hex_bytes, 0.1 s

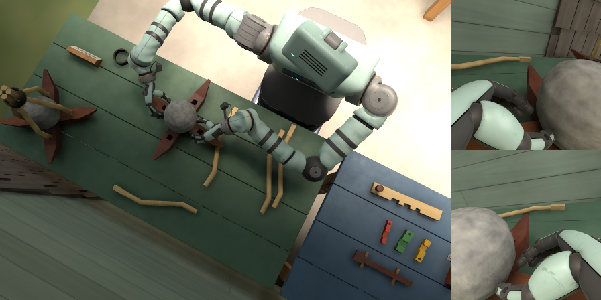R -229 1304 383, 71 58 -40, -52 5 -85, 36, tips 23 18 104, 19 59 105, 3 74 105. L -114 1302 310, -69 57 45, 52 -5 85, 37, tips 25 -20 104, 19 -66 106, 3 -74 105. Base. Camera 1370, -1 99 17, 100 1 0

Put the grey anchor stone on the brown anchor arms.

7FC8047FC8008008005107CD7DD7FF8008008008008008008008008008008008006187EA82C808800800800800800800800800800
